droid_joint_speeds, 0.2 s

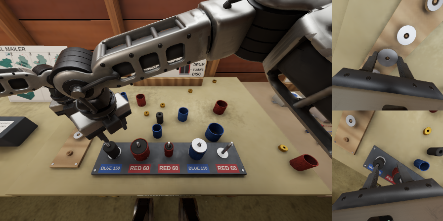R joints 108 -10 -98 96 -82 72 -120, 303 157 965, 13 13 -98, 72 -69 0, 51. L joints 105 67 -120 102 93 -74 56, 422 352 874, -1 0 -100, 38 -92 0, 54. Torso joints 385. Base. Head 0 47. Camera 120 0 1258, 68 0 -73, 0 -100 0

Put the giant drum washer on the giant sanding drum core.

[0.04, 0.67, -0.24, 0.45, -0.15, -0.18, 0.04, 0.50, 0.16, 0.04, 0.09, 0.13, 0.06, -0.21, 0.08, 0.53, 0.008, 0.000, 0.000, 0.00, 0.00, 0.00]
